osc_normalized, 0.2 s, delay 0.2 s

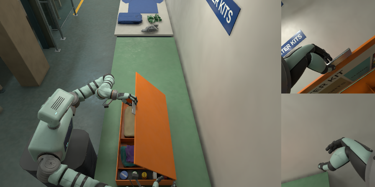R 712 -329 391, 56 70 -44, 83 -51 25, 44, tips 12 11 105, 18 68 106, 4 68 105. L 552 113 387, 67 -18 -72, -74 -1 -68, 14, tips 13 -26 104, 18 -52 105, 3 -53 105. Base. Camera 587 -566 1238, 1 67 -74, 100 0 0

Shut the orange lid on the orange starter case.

[0.000, 0.000, 0.000, 0.000, 0.000, 0.000, -0.11, 0.000, 0.000, 0.000, 0.000, 0.000, 0.000, 0.000, 0.000, 0.000, -0.063, 0.003, -0.068, -0.001, -0.014, -0.012, 1.00, 0.000, 0.000, 0.000, 0.000, 0.000, 0.000, 0.000, 0.000, 0.000, 0.000, 0.000, 0.000]
